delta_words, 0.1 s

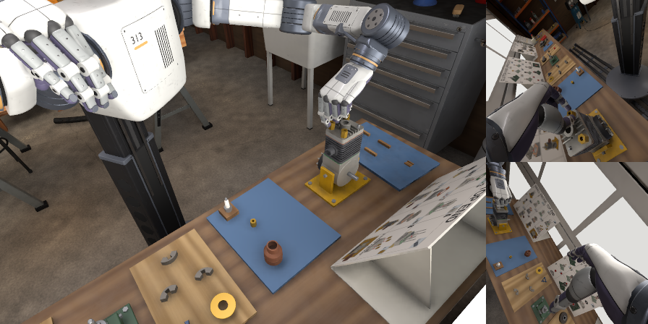R -239 173 363, 0 100 0, 91 0 -41, 96, tips 15 -12 123, 21 106 124, 4 106 125, -13 107 122, -28 104 102. L 168 448 624, 0 100 0, 86 0 51, 2, tips 16 -35 124, 16 -59 125, 7 -45 63, -10 -42 56, -22 -41 51. Base. Camera 668, -7 67 74, 99 10 0

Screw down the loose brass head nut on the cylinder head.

R near 1 L left 1 up 2 near 2 ccw 6 open 1t501502500i500499500m500500500r500500500l501501501 B500500500
